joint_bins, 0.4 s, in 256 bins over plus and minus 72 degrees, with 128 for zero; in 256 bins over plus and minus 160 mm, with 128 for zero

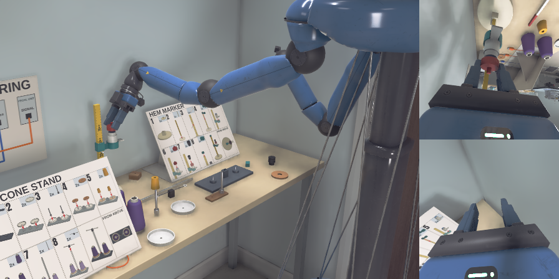R joints -10 13 131 144 97 25, 560 -264 338, 67 -47 -57, -58 -82 0, 52. L joints 11 57 47 -37 -93 73, 713 473 266, 1 61 -79, -100 2 -1, 37. Torso joints 693. Base. Camera -643 1391 822, 64 -68 -36, -73 -69 1

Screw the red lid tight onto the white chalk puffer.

128 128 128 128 128 128 140 128 128 127 128 129 128 73 128 128 128 128
